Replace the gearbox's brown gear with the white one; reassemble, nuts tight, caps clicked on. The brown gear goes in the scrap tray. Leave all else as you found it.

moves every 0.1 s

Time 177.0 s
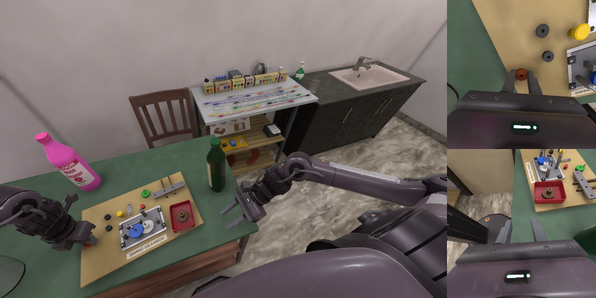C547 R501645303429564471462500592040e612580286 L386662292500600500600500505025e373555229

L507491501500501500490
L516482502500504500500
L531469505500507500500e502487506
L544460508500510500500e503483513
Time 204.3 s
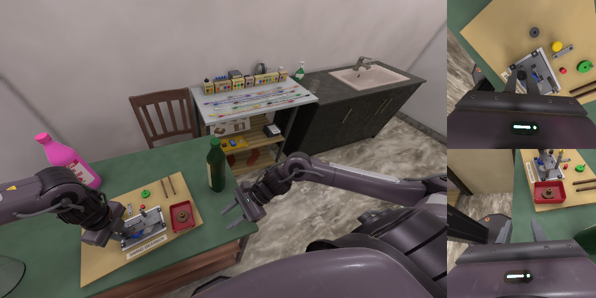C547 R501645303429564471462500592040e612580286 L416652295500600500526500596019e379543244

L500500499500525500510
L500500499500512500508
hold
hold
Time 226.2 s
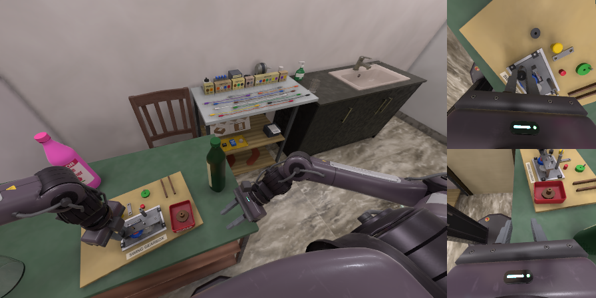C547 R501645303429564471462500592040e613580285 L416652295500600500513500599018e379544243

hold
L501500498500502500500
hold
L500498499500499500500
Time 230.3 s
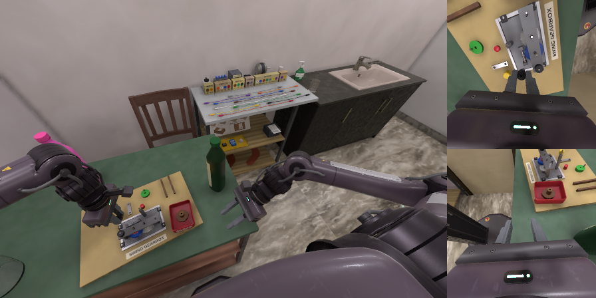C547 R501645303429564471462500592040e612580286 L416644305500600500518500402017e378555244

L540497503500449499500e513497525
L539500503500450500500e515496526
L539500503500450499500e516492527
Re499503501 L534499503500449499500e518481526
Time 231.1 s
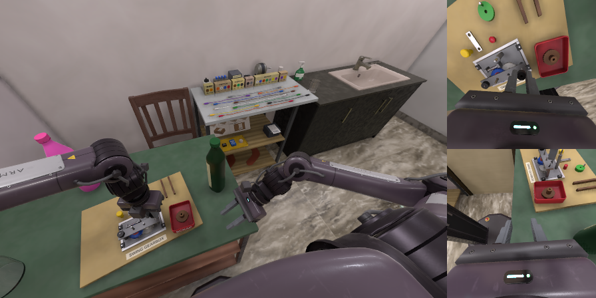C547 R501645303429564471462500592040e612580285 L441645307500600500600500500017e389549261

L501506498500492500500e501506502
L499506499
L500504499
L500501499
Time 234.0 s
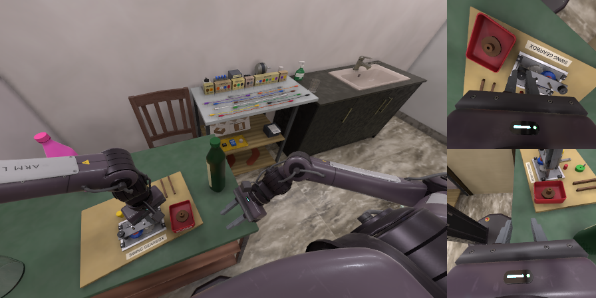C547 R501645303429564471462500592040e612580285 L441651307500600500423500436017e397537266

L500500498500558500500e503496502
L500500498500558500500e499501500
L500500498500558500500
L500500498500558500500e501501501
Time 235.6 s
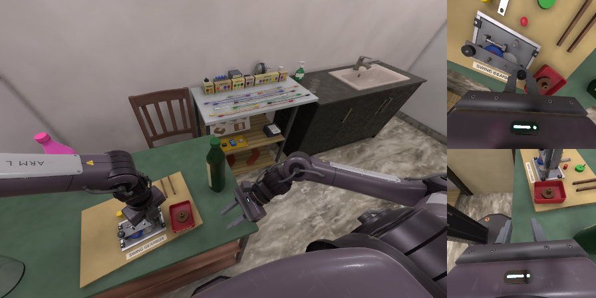C547 R501645303429564471462500592040e612580285 L441651307500600500566500575026e402530268

hold
hold
hold
L499500499500475500500
L499500499500451499500
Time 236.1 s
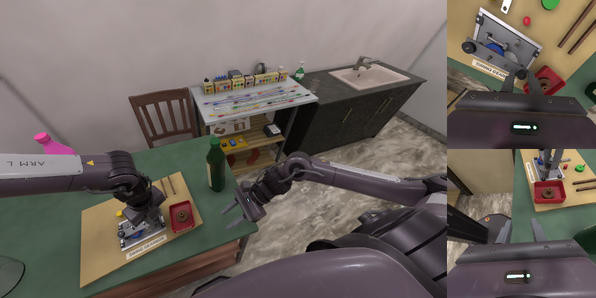C547 R501645303429564471462500592040e612580285 L441651307500600500553501585027e401532268

L499499499501442499500
L499499499501441500500
L500499499500441500500
L500499499500441500500
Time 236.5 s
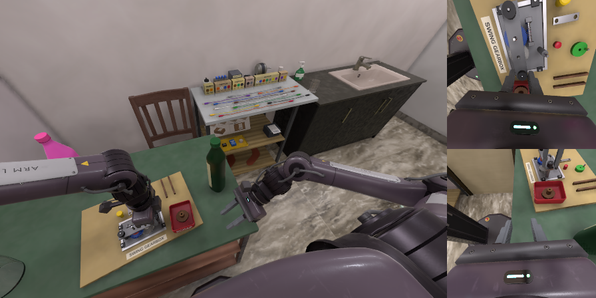C547 R501645303429564471462500592040e612580286 L441651307500600500468500595027e395539265

L500500499500441500500e495514498
L500500499500441500500
L499500499500441500500
L499500499500441500500
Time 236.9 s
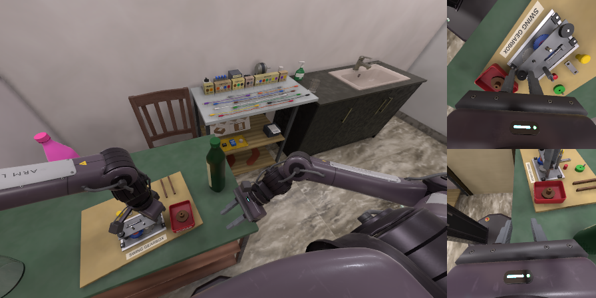C547 R501645303429564471462500592040e612580285 L441651307500600500406500534027e392546264

L499499499500441500500e497513498
L500499499500441500500
L500500499500441500500
L500500498500441500500
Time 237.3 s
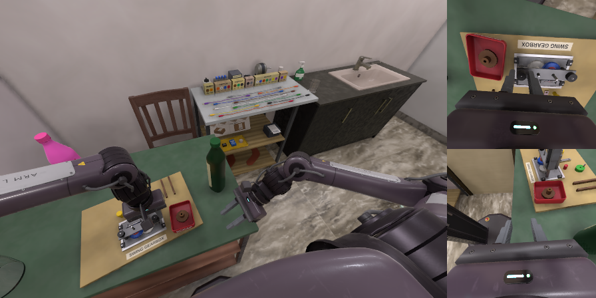C547 R501645303429564471462500592040e612580285 L441651307500600500415500447027e390552262

L499499498500441500500e498509498
L499499499500441500500
L500499499500441500500e500502500
L500500499500441500500
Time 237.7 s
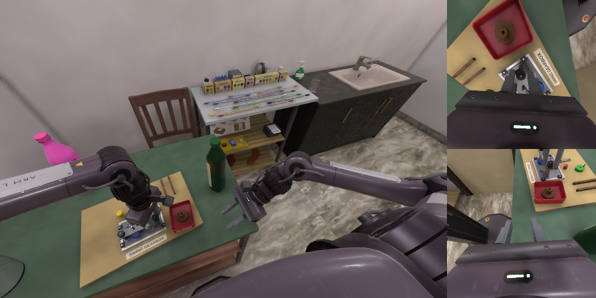C547 R501645303429564471462500592040e612580286 L441651307500600500488500401027e390555261

L500500499500442500500e500498500
L500500498500441500500e501499501
L500499499500441500500e500502500
L500500499500441500500e501501501
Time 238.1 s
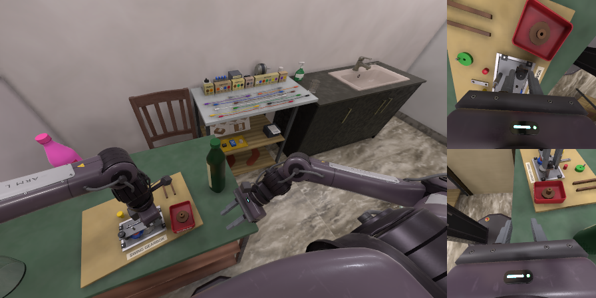C547 R501646303429564471462500592040e612580285 L441652307500600500570500429027e390556261

L499499499500441500500e499501499
L500499499500441500500e501497502
L500500498500441500500e500501500
L500498499500444500500
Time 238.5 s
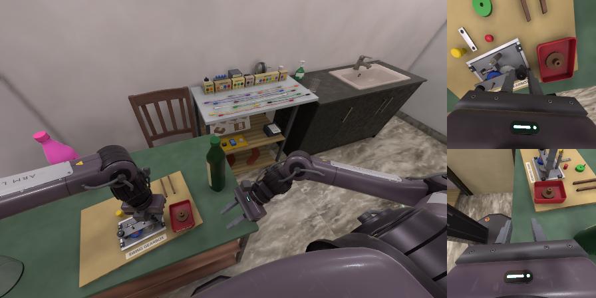C547 R501645303429564471462500592040e612580285 L441650307500600500599500510027e390555261

L499500499500459500500e499507498
L499501499500475500482
L499499499500488500500
hold
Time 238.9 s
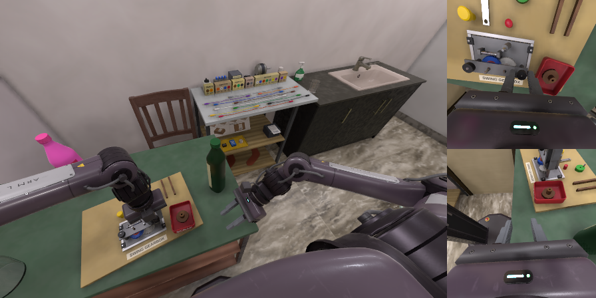C547 R501646303429564471462500592040e612581285 L441652307500600500585500552027e389559261

hold
hold
hold
hold
hold
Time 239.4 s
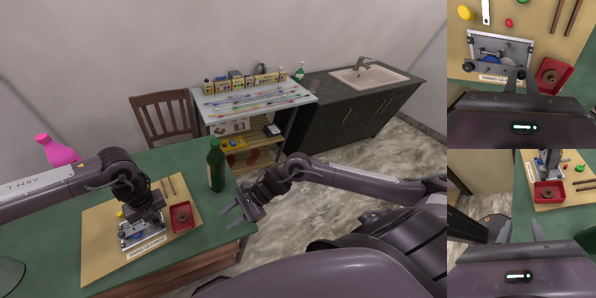C547 R501646303429564471462500592040e612581285 L441652307500600500586500552019e389559261

L500500499501525500500
L500500499501550500500e502488504
L500500499500559500500
L500500499500559500500
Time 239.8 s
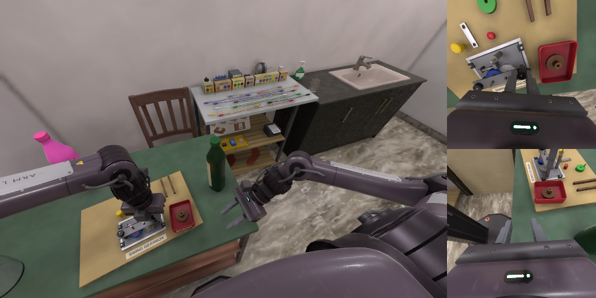C547 R501644303429564471462500592040e612579286 L441650307500600500600500495019e390553262

L500500499501559499500e502488502
L500500499500559500500
L501500499500559500500
L501500499500559499500e505487504
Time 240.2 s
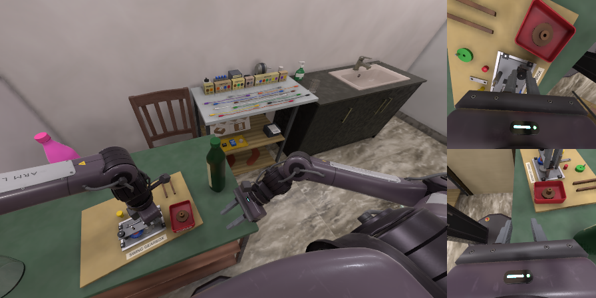C547 R501645303429564471462500592040e612580286 L441651307500600500558500419019e391549263

L501500498500559500500
L501500498500559500500
L501500498500559500500e507486505
L501500498500559500500
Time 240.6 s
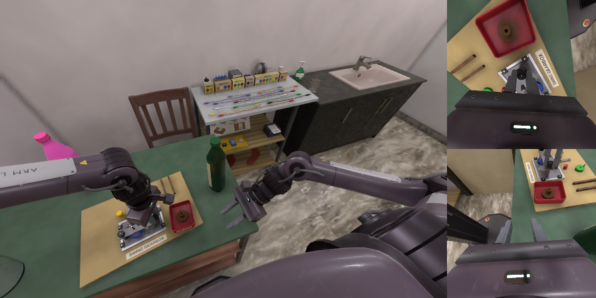C547 R501645303429564471462500592040e612580285 L441651307500600500473500404019e394542265

L501500498500559500500
L501500497500559500500e508485504
L500500497500559500500
L500500497500559500500e504495502
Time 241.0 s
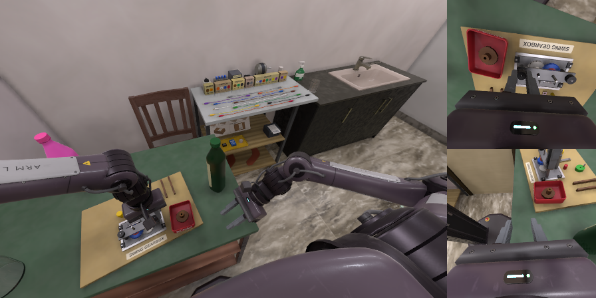C547 R501645303429564471462500592040e612580285 L441651307500600500408500461019e398536266

L500500497500559500500e499503500
L500500497500559500500
L500500497500559500500e501502501
L500500497500559500500e497506499
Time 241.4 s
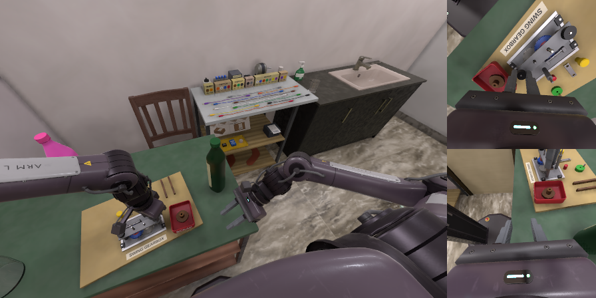C547 R501645303429564471462500592040e612580285 L441651307500600501412500548019e398535266

L499500497500559500500e499503500
L499500497499559500500e500503501
L499500498500559500500e501501501
L499500498500559500500e501501501
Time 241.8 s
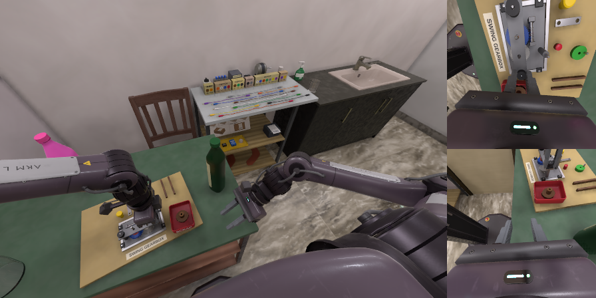C547 R501645303429564471462500592040e612580285 L441651307500600500483500599019e397536266

L499500498500559500500
L499500498500556500500
L499500498501541500500
L499500498501524500510
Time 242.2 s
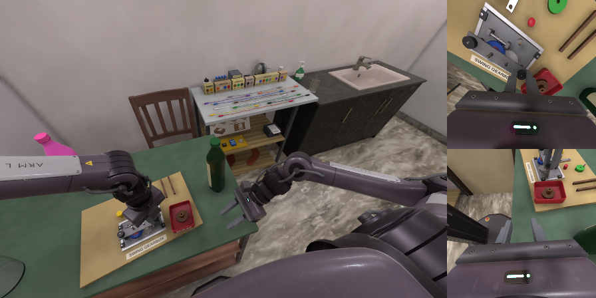C547 R501645303429564471462500592040e612580285 L441651307500600500558500582019e400533267

L499500499500511500508
hold
hold
hold
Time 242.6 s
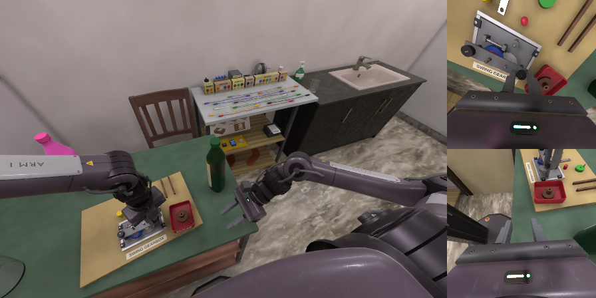C547 R501645303429564471462500592040e612580285 L441651307500600500565500576029e400532268

L500499499
hold
hold
hold
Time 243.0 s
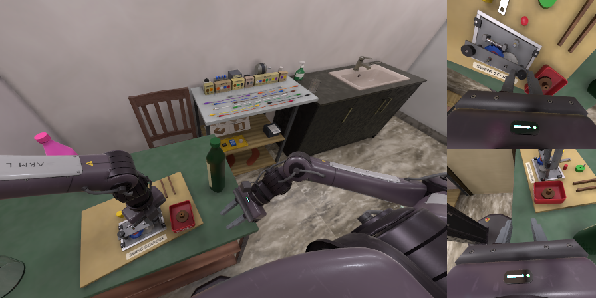C547 R501645303429564471462500592040e612580285 L441651307500600500565500576027e400532268

hold
hold
L500499499500476500500
L500500499500451500500
L499500499501442500500
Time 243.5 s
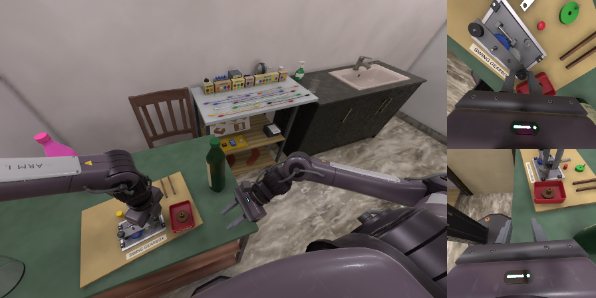C547 R501645303429564471462500592040e612580285 L441651307500600500523500597027e398535267

L499500499501441500500
L500499498500441499500
L500499499500441499500
L499500499500441500500
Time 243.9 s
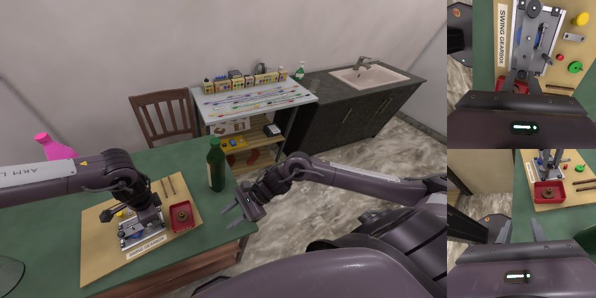C547 R501645303429564471462500592040e612580285 L441651307500600500438500579027e394542264

L499500498500441500500e495513497
L500500498500441500500
L500499499500441500500
L500500499500441500500
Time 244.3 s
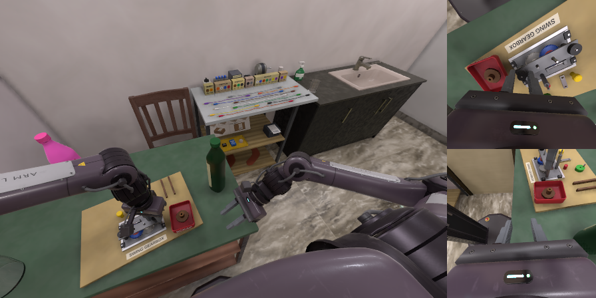C547 R501645303429564471462500592040e612580285 L441651307500600500400500501027e391549263

L499500499500441500500e497512497
L500500499500441500500
L500499499500441500500
L500499499500441500500
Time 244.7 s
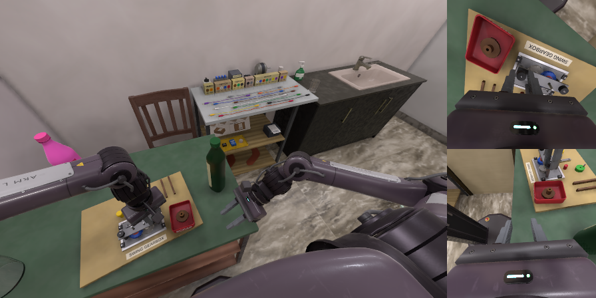C547 R501645303429564471462500592040e612580285 L441651307500600500437500422027e390554261

L499499499500441500500e500502500
L500500499500441500500e500498500
L500500499500441500500e500501500
L500500498500441500500e501500501
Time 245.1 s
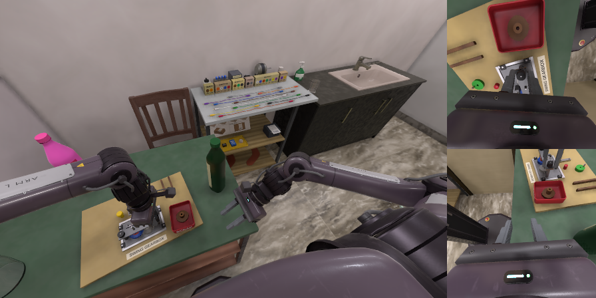C547 R501646303429564471462500592040e612580285 L441652307500600500522500402027e390556261

L500499499500441500500e500502500
L500499499500441500500e501499501
L499500498500441500500e500501500
L500499499500442500500e501496502
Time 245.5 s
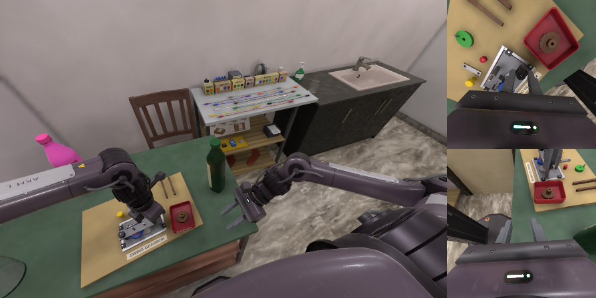C547 R501646303429564471462500592040e612580285 L441652307500600500590500456027e390556261

L500500498500441499500e500499500
L500498500500441500500
L499500499500444500500
L499501498500458500500
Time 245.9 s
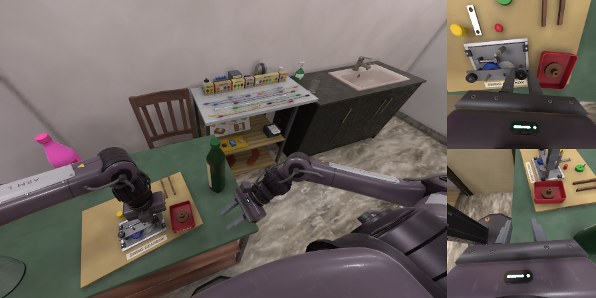C547 R501646303429564471462500592040e612581285 L441652307500600500593500538027e389559261

L499499499500475500483e499502499
L500499499500489500500
hold
hold
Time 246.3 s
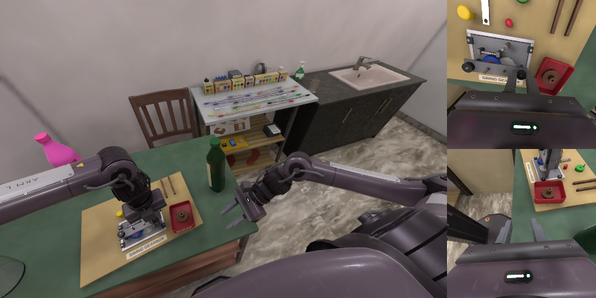C547 R501645303429564471462500592040e612580285 L441651307500600500586500552019e389559261

hold
hold
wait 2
L499499499501525500500
L499499499501550500500
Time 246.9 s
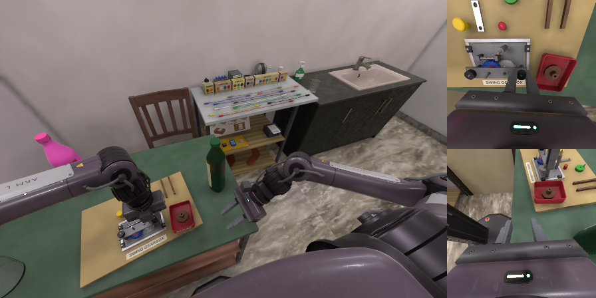C547 R501645303429564471462500592040e612580285 L441651307500600500596500527018e389558261

L500500499500558500500e502489503
L500500499500558500500
L500499499500559499500e502486504
L500499499500559500500
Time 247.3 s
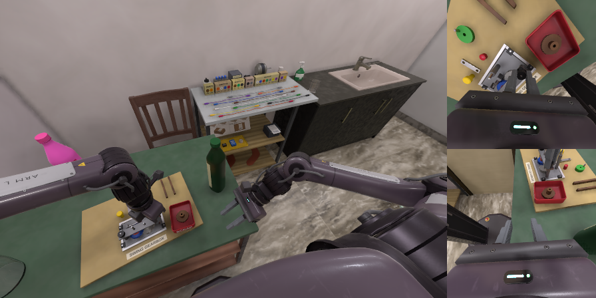C547 R501645303429564471462500592040e612580285 L441651307500600500582500443018e390553262

L500499499500559500500
L500499498500559500500e503487503
L500499498500559500500
L500499498500559500500e507484505
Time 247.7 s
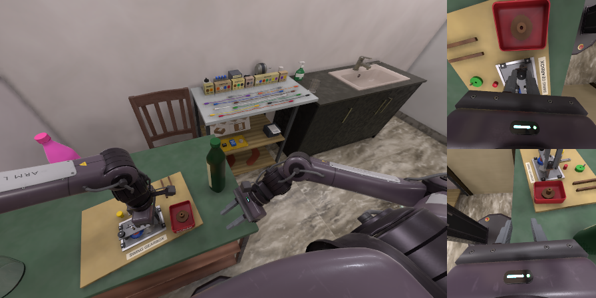C547 R501645303429564471462500592040e612580285 L441651307500600500506500400018e392547263

L501499498500559500500
L501499498500560500500
L500499497500560500500
L500499497500559500500e509485505
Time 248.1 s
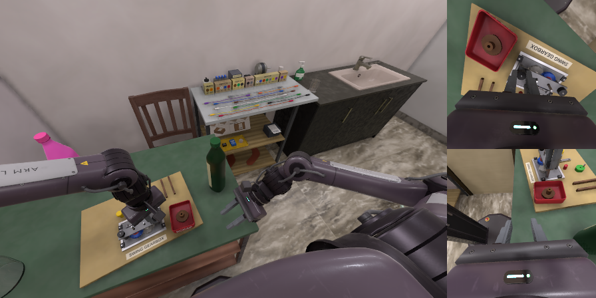C547 R501645303429564471462500592040e612580285 L441651307500600501426500433018e395541265

L500500497500559500500
L500500497499559500500e508491505
L500500497499559500500e504497503
L500499497500559500500e501501501
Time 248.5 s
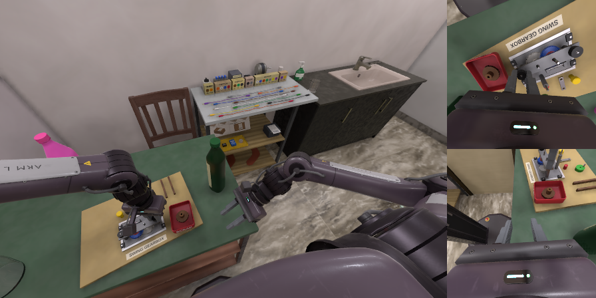C547 R501645303429564471462500592040e612580285 L441651307500600500401500516018e397536266

L500499497500559500500e498502499
L500500497500559500500e501501501
L499500497500559500500e501501501
L499500497500559500500e501500501
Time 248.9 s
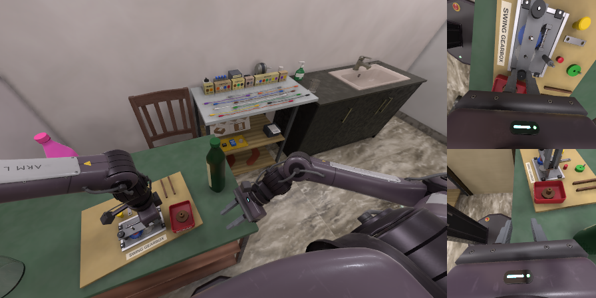C547 R501645303429564471462500592040e612580285 L441651307500600500452500587018e397536266

L499500498500558500500e499503500
L499500498500559500500
L499499498500559500500
L499499498500556500500
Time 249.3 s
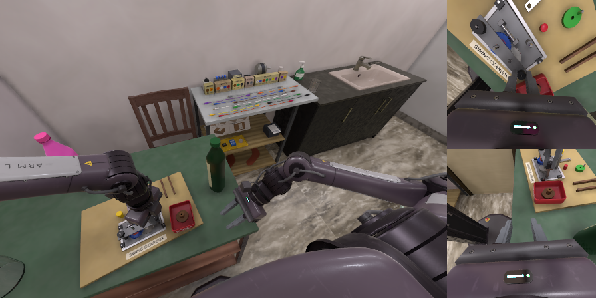C547 R501645303429564471462500592040e612580285 L441651307500600500537500593018e399534267

L499500498500542500500
L499500499501525500510
L499499499501511500509
hold
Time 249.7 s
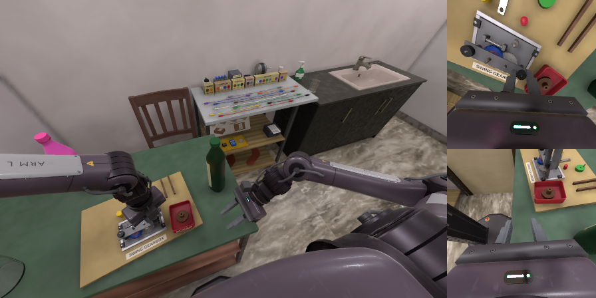C547 R501645303429564471462500592040e612580285 L441651307500600500566500575028e401531268

hold
hold
L500500499500500500500
hold
